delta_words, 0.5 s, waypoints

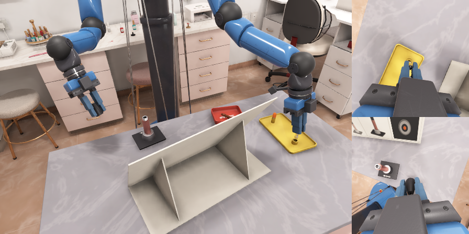R -296 456 629, 37 87 -32, -66 0 -75, 25. L 377 554 594, 14 97 -20, -83 0 -56, 10. Base. Camera 630, -4 62 78, 100 7 0

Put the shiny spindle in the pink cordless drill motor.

R right 0 close 24 L left 183 up 55 away 56 tipnear 3 cw 27 tipright 1 close 10 B500500500
